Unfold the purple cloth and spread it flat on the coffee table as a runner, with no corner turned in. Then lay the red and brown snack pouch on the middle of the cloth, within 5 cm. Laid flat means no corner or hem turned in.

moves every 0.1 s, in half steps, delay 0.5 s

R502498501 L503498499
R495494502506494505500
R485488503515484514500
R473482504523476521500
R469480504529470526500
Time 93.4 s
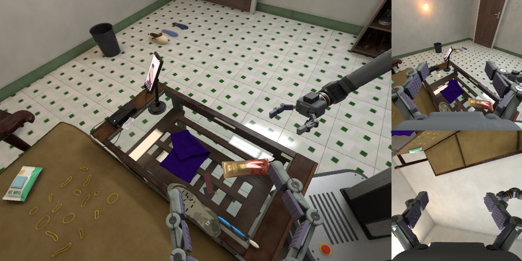C555 R565628342413508451544466417106e652552363 L506553269476507597597496524106e599540227

R466478505531468527500
R468478506532468530497
R468476506530468529500
R467478508531468527496
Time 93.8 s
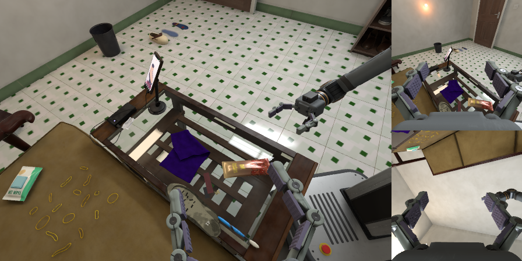C555 R563627342415507448548471417106e651552364 L506553269476507597597496524106e599540227

R465476507533468528500
R465478507532468530500
R468478506532470530500
R468478506532470530500
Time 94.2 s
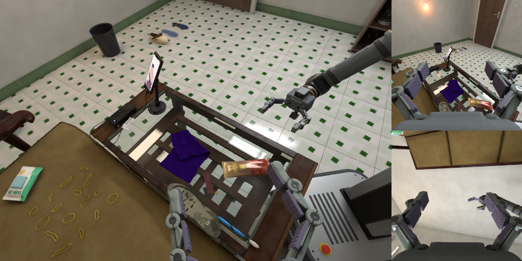C555 R558624343424505435564492424104e644552367 L506554269476507597597496524106e599540227

R468478506534472531500
R467478508534472531497
R467478508534472531500
R467478508534470531500
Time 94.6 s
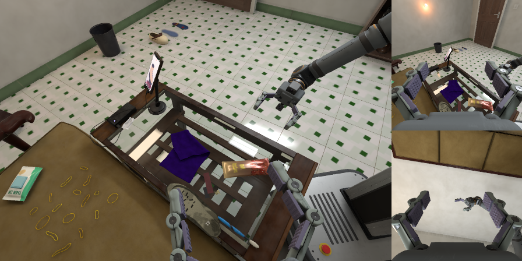C555 R553621344435506424575515436102e636552371 L506554269476507597597496524106e599540227

R465478507534470531500
R465478507534472531500
R467478508534472531500
R467478508534472531500
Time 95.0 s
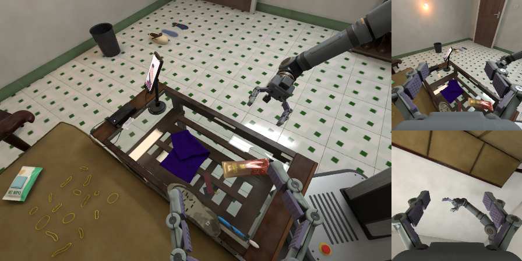C555 R548618345446510417580537452099e629551374 L506554269476507597597496524106e599540227

R467478508534472531497
R467478508534474531500
R465478507534474531500
R467478508535474532500
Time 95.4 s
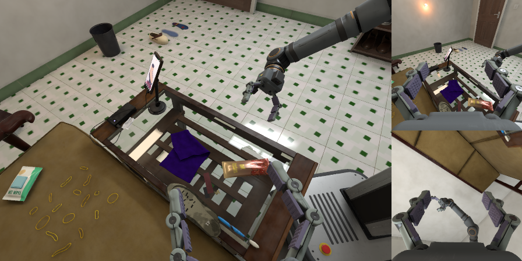C555 R542615346457517412578556473099e623549376 L506554269476507597597496524106e599540227

R466478509535474532500
R467478508535474532500
R466478509536474530500
R464478509536474530497
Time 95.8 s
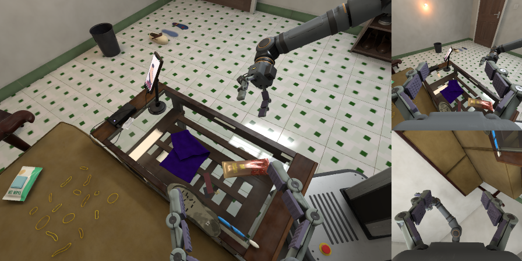C555 R537612347466527410570571495096e618547378 L506554269476507597597496524106e599540227

R464478509536476530500
R464478509536476530496
R464478509536476530500
R466478509536476530500
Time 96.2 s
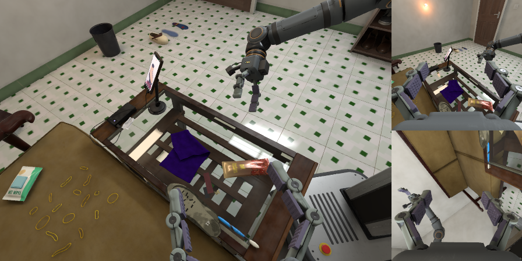C555 R531609349473538412556581518096e615546380 L506554269476507597597496524106e599540227

R466478509536476530500
R466478509539476529500
R463478510539476529500
R461478509539478529497
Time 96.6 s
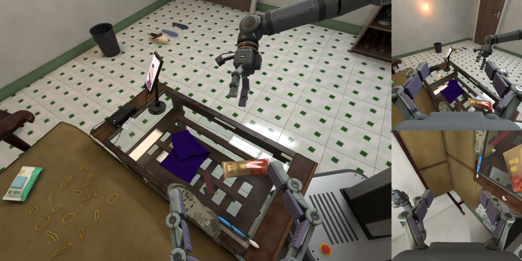C555 R526606350477551417540583540092e612544381 L506554269476507597597496524106e599540227

R461478509540478527500
R463478510540478527500
R463476510542478528500
R463476510542478528500
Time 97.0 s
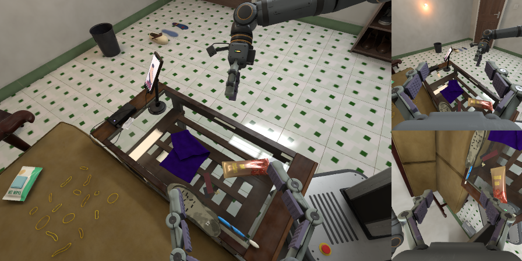C555 R520604352479563425521578560092e609543382 L506554269476507597597496524106e599540227

R461476509542480528500
R461476509543480526500
R461476511544482525500
R461474511544482525497
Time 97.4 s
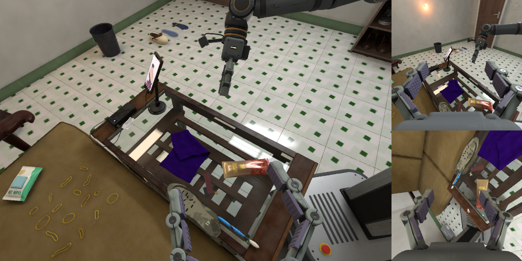C555 R514601354477574437502565576089e607542381 L506554269476507597597496524106e599540227

R461474511544484525500
R461476511544484523496
R461474511546484524500
R461474511546484524500
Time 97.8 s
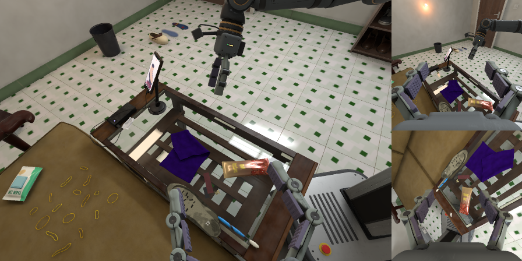C555 R508598355472583452485546588089e606543380 L506554269476507597597496524106e599540227

R469478509537488519500
R479484505525492513500
R492492503
hold
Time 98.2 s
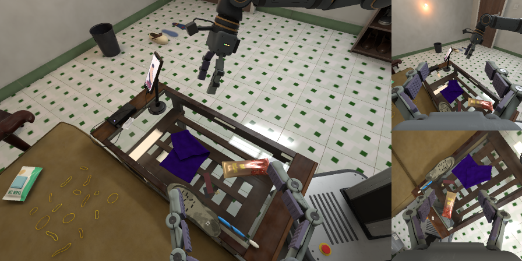C555 R502594357465588469472522593085e604544376 L506554269476507597597496524106e599540227

hold
hold
hold
hold
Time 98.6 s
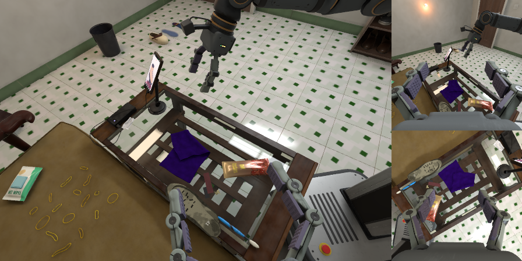C555 R497591359458589483465501594085e602545372 L506554269476507597597496524106e599540227

R504496497
hold
hold
hold
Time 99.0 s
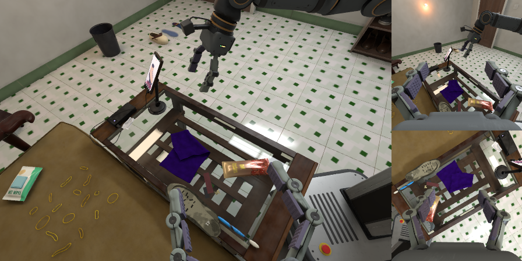C555 R497591359458589484465500593085e602545372 L506554269476507597597496524106e599540227

hold
R503502499 L503502499
R503510499e498512499 L503510499e496508500
R503520499e498524499 L503520499e496520500
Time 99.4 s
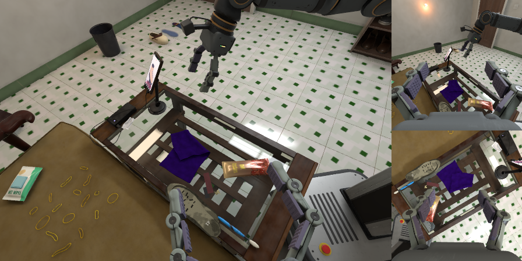C555 R497591359458589484465500594085e602545372 L506554269476507597597496524106e599540227

R503532499e498538499 L503532499e496534500
R503542499e498548499 L503544499e496544500
R503554499e497554496 L503554499e496550500
R503564499e498558495 L503564499e496554500
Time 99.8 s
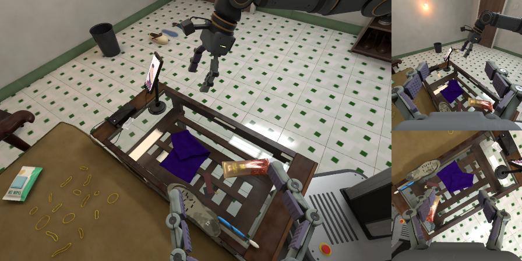C555 R497591359458589484465500594085e602546372 L506554269476507597597496524106e599540227

R503568499e498560495 L503566499e494554499
R503566499e498560495 L503566499e494554499
R501562498e497560496 L503562499e496554500
R503558499e497560496 L503558499e496556500
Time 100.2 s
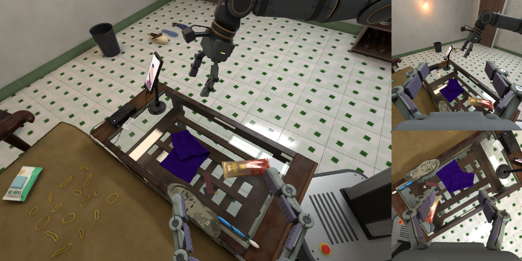C555 R497597359458589484465500594085e602550372 L506559269476507597597496524106e599545227

R503558499e496560498 L503558499e496556500
R503554499e496560498 L503556499e496556500
R503556499e496560498 L503556499e496556500
R501554498e496558498 L503554499e496556500
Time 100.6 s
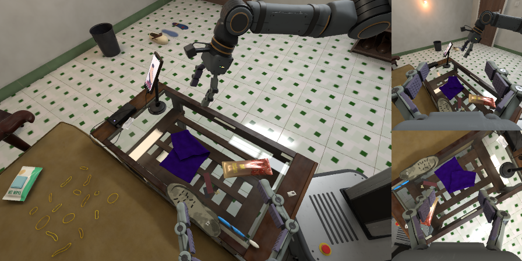C555 R497607359458589484465500593085e603559371 L506569269476507597597496524106e599553227

R500558500e496558498 L503558499e496556500
R501556498e496558498 L503556499e496556500
R503556499e496558498 L503556499e496556500
R503554499e498558499 L503554499e496556500
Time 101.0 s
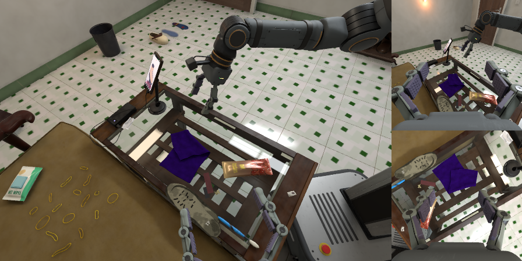C555 R497616359458589484465500594085e603568371 L506579269476507597597496524106e599562227

R503556499e498558499 L503556499e496556500
R502556501e496558498 L503556499e496556500
R502558501e496558498 L503558499e496556500
R501556498e496558498 L503556499e496556500
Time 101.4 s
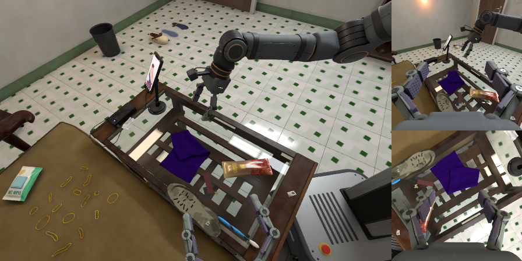C555 R497625359458589484465500594085e602577371 L506588269476507597597496524106e599571227

R501556498e496558498 L503558499e496556500
R501556498e496560498 L503558499e496556500
R503556499e498560499 L503558499e496558500
R503556499e498560499 L503556499e496558500
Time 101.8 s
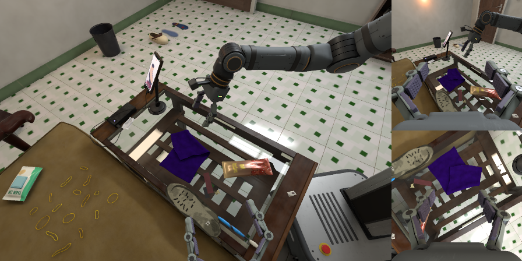C555 R497634359458589484465500594085e603586371 L506596269476507597597496524106e599580227

R503558499e498560499 L503556499e496558500
R502558501e498560499 L503556499e497558501
R500558500e496560498 L503558499e496558500
R500556500e496560498 L503558499e496558500
